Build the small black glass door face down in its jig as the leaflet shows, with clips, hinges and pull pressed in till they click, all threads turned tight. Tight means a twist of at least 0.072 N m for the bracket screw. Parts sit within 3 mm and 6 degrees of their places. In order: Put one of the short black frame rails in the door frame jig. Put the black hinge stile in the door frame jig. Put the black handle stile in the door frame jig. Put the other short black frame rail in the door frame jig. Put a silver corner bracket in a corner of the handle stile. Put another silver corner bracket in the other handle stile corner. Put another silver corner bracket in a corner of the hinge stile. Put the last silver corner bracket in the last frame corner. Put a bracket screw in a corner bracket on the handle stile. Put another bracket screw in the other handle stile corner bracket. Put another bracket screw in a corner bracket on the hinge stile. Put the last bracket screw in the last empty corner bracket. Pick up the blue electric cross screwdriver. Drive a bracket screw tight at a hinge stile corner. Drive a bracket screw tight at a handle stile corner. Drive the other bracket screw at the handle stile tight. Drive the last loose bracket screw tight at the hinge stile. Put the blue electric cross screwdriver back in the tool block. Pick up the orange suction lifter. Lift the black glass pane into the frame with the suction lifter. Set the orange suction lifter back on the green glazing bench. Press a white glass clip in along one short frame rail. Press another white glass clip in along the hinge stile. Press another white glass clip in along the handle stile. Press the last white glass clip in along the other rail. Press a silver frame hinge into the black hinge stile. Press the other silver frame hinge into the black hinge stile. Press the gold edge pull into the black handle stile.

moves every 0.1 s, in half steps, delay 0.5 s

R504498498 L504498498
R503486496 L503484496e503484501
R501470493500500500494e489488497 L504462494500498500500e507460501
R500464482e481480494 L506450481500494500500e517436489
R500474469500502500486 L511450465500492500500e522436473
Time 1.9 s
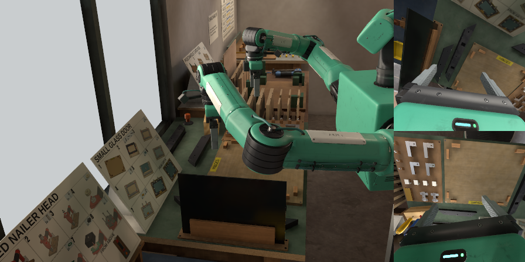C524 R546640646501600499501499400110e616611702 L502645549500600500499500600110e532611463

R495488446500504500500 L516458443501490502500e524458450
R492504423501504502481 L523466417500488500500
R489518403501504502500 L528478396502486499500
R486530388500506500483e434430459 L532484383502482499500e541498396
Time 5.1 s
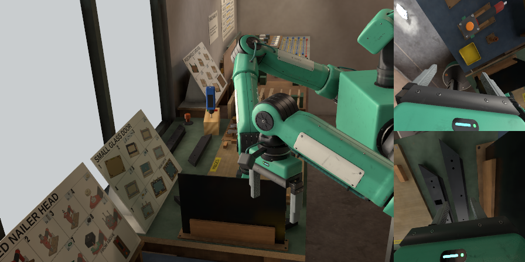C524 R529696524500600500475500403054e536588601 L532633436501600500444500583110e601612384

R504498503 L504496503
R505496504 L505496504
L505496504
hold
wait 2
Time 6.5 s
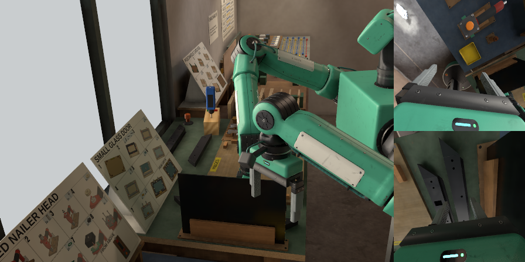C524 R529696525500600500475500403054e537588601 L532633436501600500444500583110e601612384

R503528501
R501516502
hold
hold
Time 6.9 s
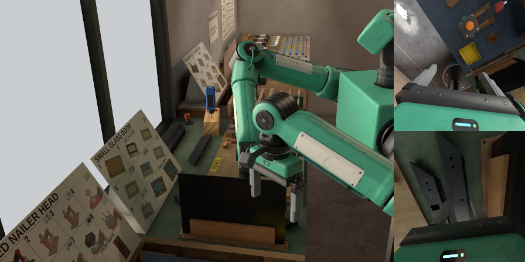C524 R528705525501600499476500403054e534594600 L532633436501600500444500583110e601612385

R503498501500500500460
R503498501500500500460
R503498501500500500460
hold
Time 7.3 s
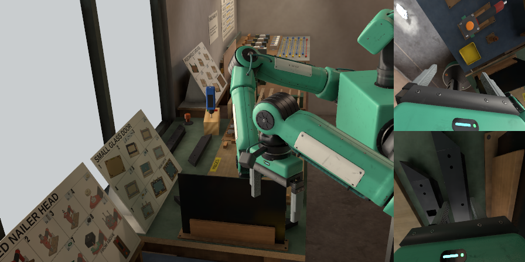C524 R528709525500600499475500403054e533596599 L532633436501600500444500583110e601612384

hold
hold
R502476504e505482502
R503452505
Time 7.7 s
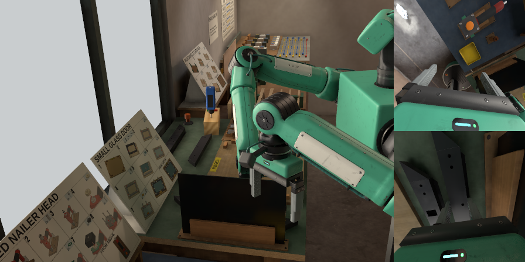C524 R528709525500600499475500403040e533596599 L532633436501600500444500583110e601612384

R504444512
R506454521
R505468527500504500500
R506480529500510500500
R505486527501524502500
R506490526500538500500
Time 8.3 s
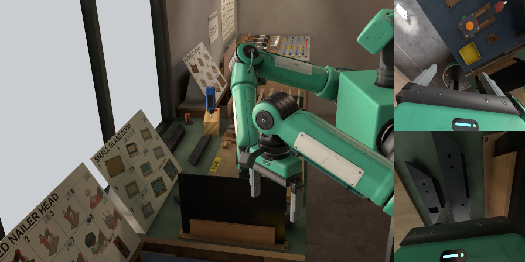C524 R528703526500600499475500403040e535591601 L532633436501600500444500583110e601612384

R507492528500554500500e512476510
R506490533500564500500e515470508
R507492535500566500500e515470508
R507492535498566501500e516472510
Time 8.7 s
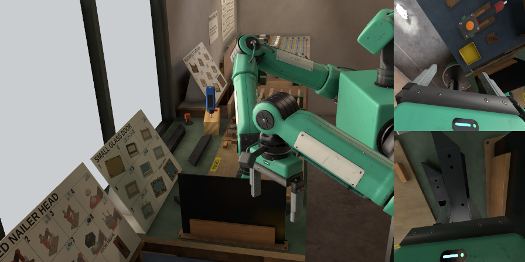C524 R529697531500600499470499405040e537586606 L532633436501600500444500583110e601612384

R507494537500568500500
R507494537500570500500e510486520
R507494537500568500500e503500532
R507494537500568500500e498512544
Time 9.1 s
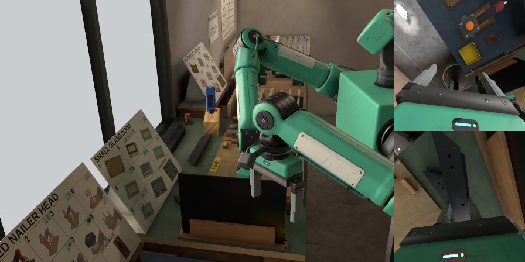C524 R530696537500600500435500424040e540580609 L532633436501600500444500583110e601612384

R507494537500568500500e496520549
R507496535501568502500e496520549
R507496535501568502500e497524551
R507494535498570501500e501516547
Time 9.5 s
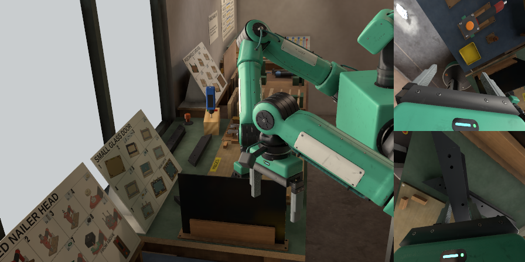C524 R531695544500600499406500465040e543576613 L532633436501600500444500583110e601612384

R507494537498570501500e503518550
R507494537500568500500e505516545
R507496537500568500500e503524550
R505496536500570500500e507514544
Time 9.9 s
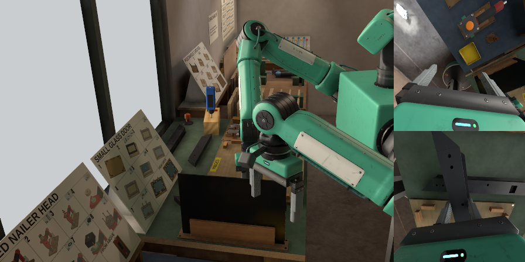C524 R532694551499600500401499514040e542580624 L532633436501600500444500583110e601612384

R507496537500570500500e507518544
R505496536500568500500e509520545
R505496536498566501500e512514541
R505498536498564501500e510526546
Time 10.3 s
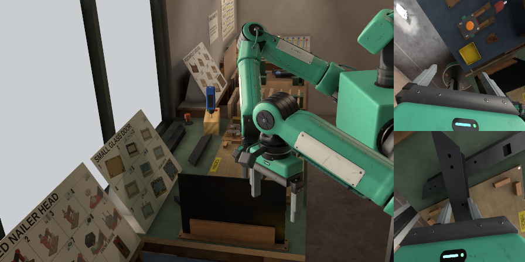C524 R534693558500600500420500560040e544583634 L532633436501600500444500583110e601612384

R504500529500556500500e507526539
R502502521500548500500
R497504508500540500500
R494506496500538500500
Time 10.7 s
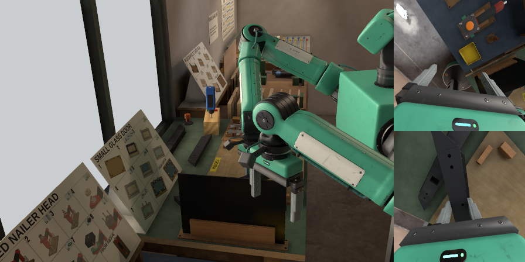C524 R534693566500600500459500591040e546586643 L532633436501600500444500583110e602613384

R493508490500536500500
R495510489500532500500
R497516495498518501500
R500520500498508501500
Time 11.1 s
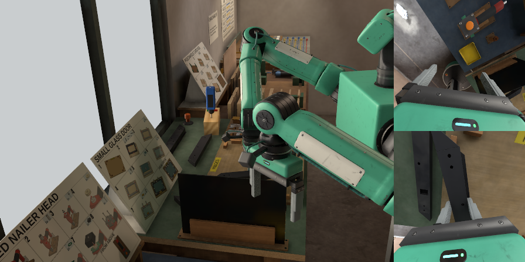C524 R535693571499600500498500600040e547589649 L532633436501600500444500583110e602612384

R502514504
hold
hold
R503498501
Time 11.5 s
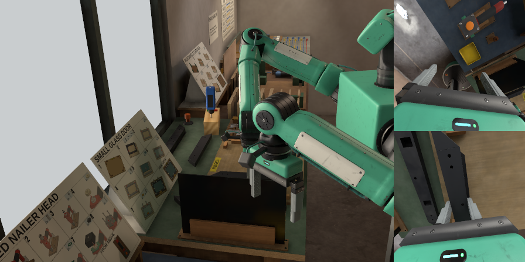C524 R533696569500600500522500598040e545591646 L532633436501600500444500583110e602612384

hold
hold
hold
hold
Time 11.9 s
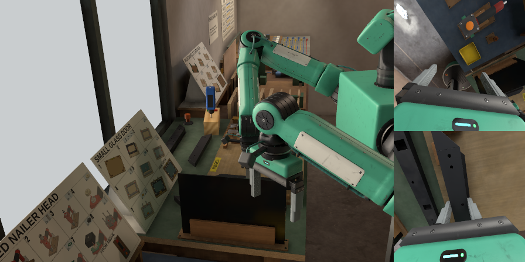C524 R533698569500600500524500597040e545592646 L532633436501600500444500583110e602612384

hold
R503500501
R504504500
R506508499499500498500
R504510500
R503510501
R503510501e494520505
R503508501e494526505
R501510502e495526507
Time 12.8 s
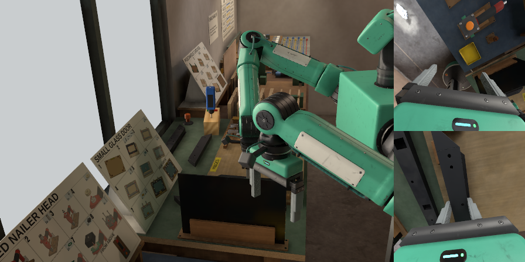C524 R534700568500600500523500597040e544593645 L532633436501600500444500583110e602612384

R501510502e495520503
R501510502
R501508502
R501510502
